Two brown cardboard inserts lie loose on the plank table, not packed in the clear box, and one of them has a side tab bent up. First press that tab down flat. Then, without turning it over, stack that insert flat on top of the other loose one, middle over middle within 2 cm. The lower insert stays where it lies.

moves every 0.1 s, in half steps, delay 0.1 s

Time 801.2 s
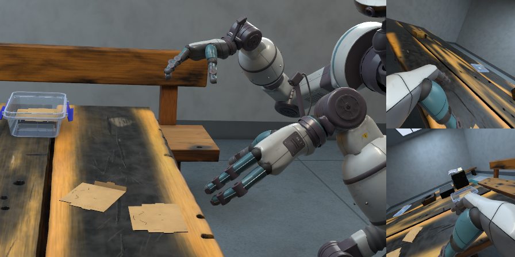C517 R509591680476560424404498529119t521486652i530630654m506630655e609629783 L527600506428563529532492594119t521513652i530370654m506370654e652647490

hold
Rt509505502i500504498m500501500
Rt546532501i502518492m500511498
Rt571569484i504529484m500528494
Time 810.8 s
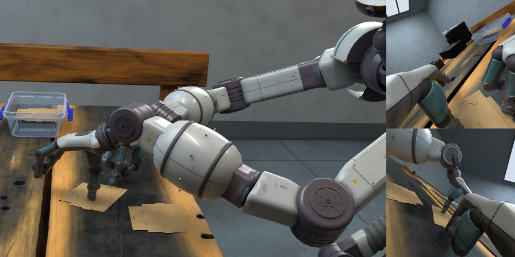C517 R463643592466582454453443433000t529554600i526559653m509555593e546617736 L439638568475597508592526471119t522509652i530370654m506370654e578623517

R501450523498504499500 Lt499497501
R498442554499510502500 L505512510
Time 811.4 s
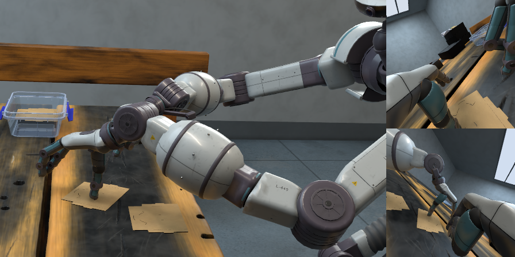C517 R463628610460581456446441440000t529554600i526559653m509555593e553614749 L441638573475597508592526471116t516506652i530370654m506370654e579624518

R496446616497524503500 L547512564t508500501
R496446616499524504500 L550512561t509501501
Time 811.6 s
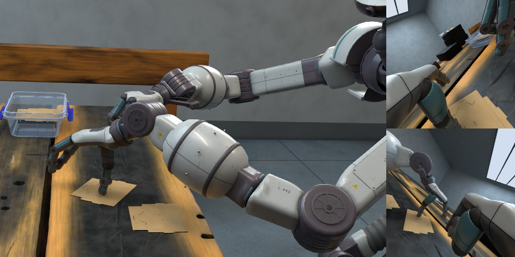C517 R463620625454579460441439447000t529554600i526559653m509555593e562612761 L447638581475596507592526471114t517505653i530370654m506370654e581628519

R496446618499524502500 L551512559t510503500
R496446618498524501500e553458568 L557512555t509502500e524528497
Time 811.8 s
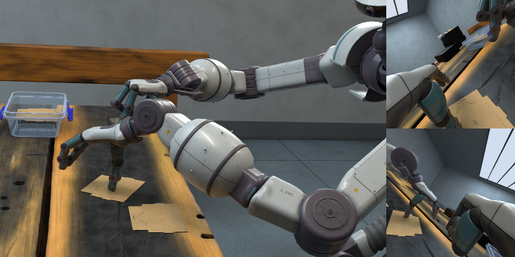C517 R462614638450578463437438453000t529554600i526559653m509555593e567609768 L453638588475596507592526471114t520505653i530370654m506370654e583631519

R494448615497522503500e554454564 L562510550t507502500
R496454597499520504500 L568510546t506504499
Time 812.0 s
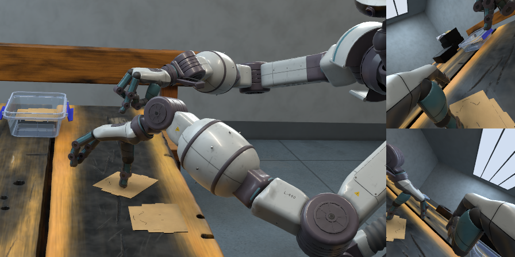C517 R462610648447578466434437458000t529554600i526559653m509555593e570607772 L457638592475596507592526471114t523505653i530370654m506370654e584632519

R497468572499516502500 L573510541t504504499
R497482543 L576510531
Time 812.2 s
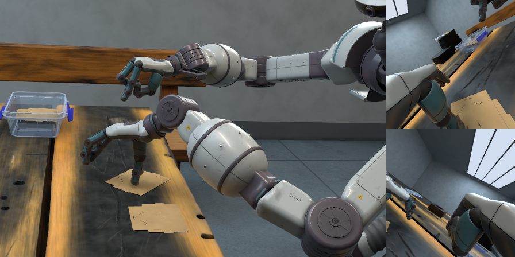C517 R462604659444577469433436464000t529554600i526559653m509555593e576602778 L465638596474596507592527471114t525505653i530370654m506370654e586634518

L579510522
R498500501 L576510512t501504499
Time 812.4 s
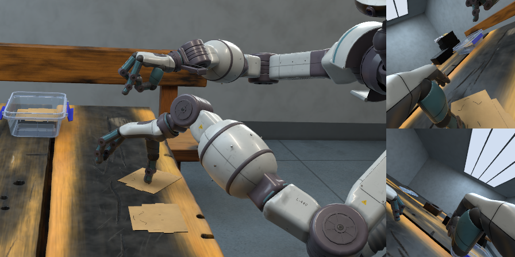C517 R462602665442576471431436466000t529554600i526559653m509555593e579600780 L473638600474596508592527471114t526504653i530370654m506370654e589637517

R499502498500502500500 L565508505e537516476
L545500503t500504499
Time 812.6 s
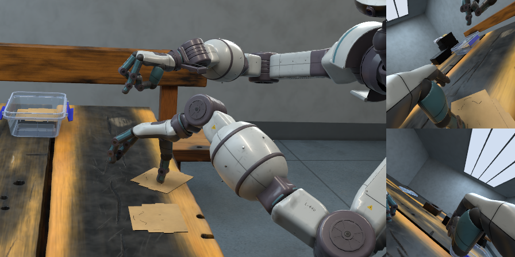C517 R462602665442576471431436466000t529554600i526559653m509555593e579600780 L481638601474596508592527471113t526503653i530370654m506370654e593639515

R498502499 L523486501t501506499
L515476505499500496500t498505499
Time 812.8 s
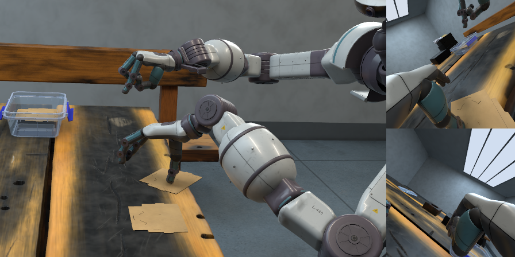C517 R462602665442576471431435467000t529554600i526559653m509555593e579600780 L487638602474596508592527471116t526506652i530370654m506370654e596640512

L526476512495500488500t496506500
L546488520491500481500t495505500
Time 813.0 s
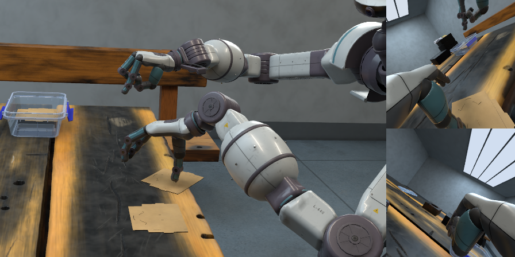C517 R461602665442576472431436467000t529554600i526559653m509555593e579600780 L488635602476597507592525471119t526510652i530370654m506370654e593638513

L561504525489498474500
R500500500 L560510524489498474500
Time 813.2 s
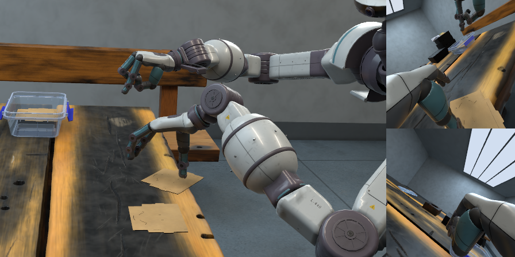C517 R462602665442576472431435467000t529554600i526559653m509555593e579600780 L493634604482598505594519470119t523513652i530370654m506370654e592637513

L545510518490500478500
L526506512494500486500
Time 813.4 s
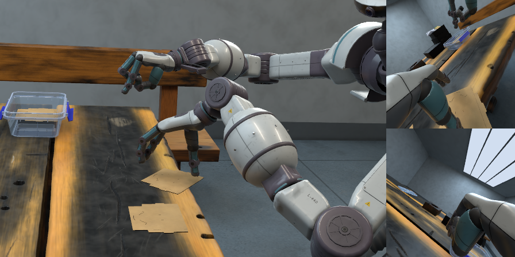C517 R462602665442576472431436467000t529554600i526559653m509555593e578600780 L500635606491600501595509471119t522514652i530370654m506370654e590636515

L511500505
hold
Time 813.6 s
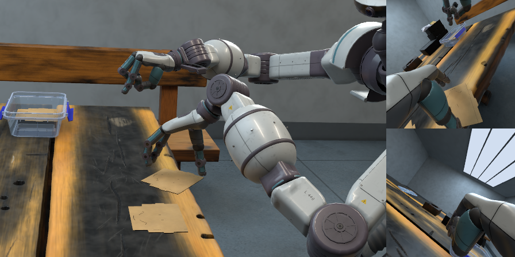C517 R462602665442576472431436467000t529554600i526559653m509555593e578600780 L503636607496600498596503471119t522514652i530370654m506370654e588635517

hold
L498502499
